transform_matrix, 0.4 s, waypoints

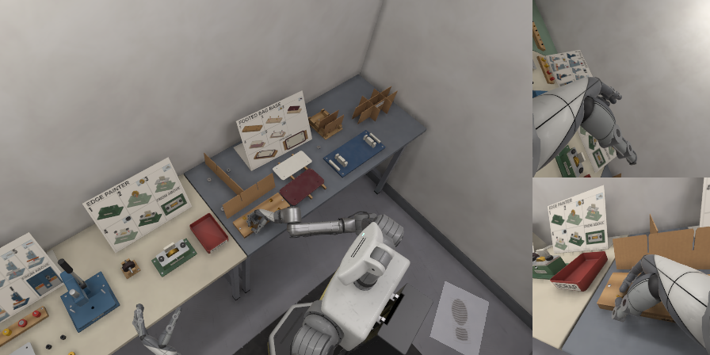R 598 -121 30, 19 71 -68, 97 -25 1, 4, tips 17 37 122, 18 66 123, 7 48 77, -11 44 71. L 508 452 488, 57 -81 17, -82 -57 2, 104, tips 9 10 133, 25 -112 135, 7 -113 135, -11 -113 131. Base. Camera 96 518 1735, 31 -45 -84, -79 -62 4
right matrix: 0.164 0.968 0.192 0.598 0.663 -0.252 0.705 -0.121 0.731 0.012 -0.683 0.030; gripper: 0.004; thumb: 0.017 0.037 0.122; index: 0.018 0.066 0.123; middle: 0.007 0.048 0.077; ring: -0.011 0.044 0.071
left matrix: -0.082 -0.821 0.565 0.508 0.155 -0.571 -0.806 0.452 0.984 0.021 0.174 0.488; gripper: 0.104; thumb: 0.009 0.010 0.133; index: 0.025 -0.112 0.135; middle: 0.007 -0.113 0.135; ring: -0.011 -0.113 0.131
base: 0.000 0.000 0.000

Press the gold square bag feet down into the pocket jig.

right matrix: 0.164 0.968 0.191 0.598 0.663 -0.252 0.705 -0.121 0.731 0.011 -0.683 0.032; gripper: 0.003; index: 0.018 0.065 0.123; middle: 0.007 0.047 0.080
left matrix: -0.083 -0.821 0.565 0.508 0.154 -0.571 -0.807 0.452 0.985 0.020 0.174 0.488
base: 0.000 0.000 -0.001
